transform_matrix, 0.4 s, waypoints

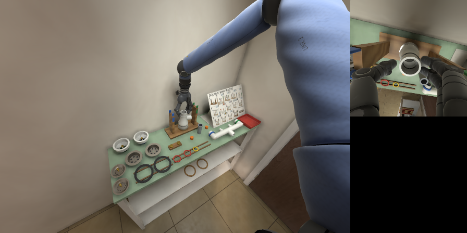R 859 -176 178, 0 0 -100, 50 -87 0, 59, tips 0 -42 177, 15 40 178, -15 40 178. Base. Head -8 38. Camera 143 -16 715, 78 -10 -62, -13 -99 0
matrix: 0.867 0.498 0.005 0.859 0.498 -0.867 -0.001 -0.176 0.003 0.003 -1.000 0.178; gripper: 0.059; thumb: 0.000 -0.042 0.177; index: 0.015 0.040 0.178; middle: -0.015 0.040 0.178
base: 0.000 0.000 0.000
head: -0.134 0.663

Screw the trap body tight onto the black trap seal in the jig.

matrix: 0.873 0.488 0.002 0.860 0.488 -0.873 0.000 -0.176 0.002 0.001 -1.000 0.178; gripper: 0.046; thumb: 0.000 -0.034 0.177; index: 0.015 0.033 0.178; middle: -0.015 0.032 0.178
head: -0.132 0.663
